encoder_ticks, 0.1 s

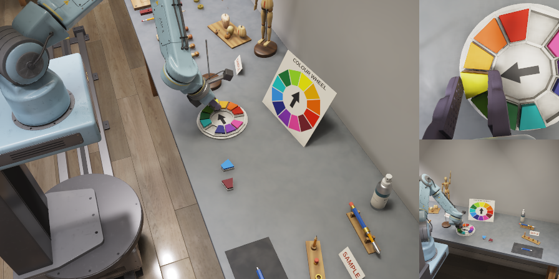R joints -28 69 -45 128 -25 -64 -109, 526 -52 686, 50 4 -87, 8 -100 0, 29. Torso joints 467. Camera 271 -939 1576, 16 64 -75, 95 -32 -7
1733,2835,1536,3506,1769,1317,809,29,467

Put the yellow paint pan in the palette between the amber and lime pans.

1736,2846,1542,3503,1781,1312,805,24,467
